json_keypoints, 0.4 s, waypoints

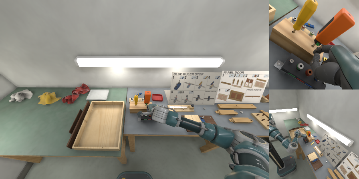R 471 -115 110, 1 0 -100, 100 0 1, 0, tips 33 78 95, 29 110 121, 5 40 64, -10 37 59, -22 38 55. Base. Head 0 45. Camera 134 -4 712, 70 0 -71, 0 -100 0
{"arm": {"points": [469.8, -115.0, 229.8, 460.7, -114.8, 109.8, 480.7, -114.8, 109.9], "thumb": [32.6, 78.5, 94.6], "index": [28.6, 109.7, 121.2], "middle": [5.3, 39.8, 64.2], "ring": [-10.0, 37.4, 58.9], "little": [-22.2, 37.7, 54.5]}, "base": [0.0, 0.0, 0.000], "head": [0.001, 0.787]}

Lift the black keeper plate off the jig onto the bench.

{"arm": {"points": [470.0, -115.1, 229.5, 442.3, -114.9, 109.2, 499.6, -114.8, 109.7], "thumb": [22.6, 16.1, 127.4], "index": [24.4, 107.1, 123.4], "middle": [5.3, 65.4, 117.1], "ring": [-10.0, 37.4, 60.9], "little": [-21.2, 37.7, 56.5]}, "base": [-0.2, 0.0, 0.000]}
